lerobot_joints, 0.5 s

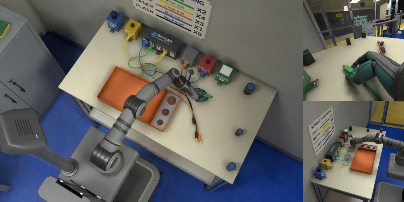R joints 2 71 -10 52 121 -70 5, 612 -255 9, 52 -64 -56, -78 -63 0, 9, tips 14 24 103, 13 55 104, 6 36 61. Torso joints 531. Base. Camera -31 -352 1619, 28 20 -94, 50 -87 -3
{"j1.pos": 1.8, "j2.pos": 71.3, "j3.pos": -10.1, "j4.pos": 52.4, "j5.pos": 120.6, "j6.pos": -69.6, "j7.pos": 5.4, "grip.pos": 11, "thumb_x.pos": 13.7, "thumb_y.pos": 23.8, "thumb_z.pos": 103.5, "index_x.pos": 13.3, "index_y.pos": 54.6, "index_z.pos": 104.5, "middle_x.pos": 5.5, "middle_y.pos": 36.1, "middle_z.pos": 60.5, "t1.pos": 530.9, "forward.pos": 0.0, "left.pos": 0.0, "turn_left.pos": 0.0}

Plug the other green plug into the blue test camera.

{"j1.pos": 2.1, "j2.pos": 71.4, "j3.pos": -10.1, "j4.pos": 52.1, "j5.pos": 120.6, "j6.pos": -69.5, "j7.pos": 5.1, "grip.pos": 30, "thumb_x.pos": 11.4, "thumb_y.pos": 13.7, "thumb_z.pos": 104.8, "index_x.pos": 12.4, "index_y.pos": 64.5, "index_z.pos": 105.9, "middle_x.pos": 5.5, "middle_y.pos": 36.2, "middle_z.pos": 62.0, "t1.pos": 530.8, "forward.pos": 0.0, "left.pos": -0.2, "turn_left.pos": 0.0}
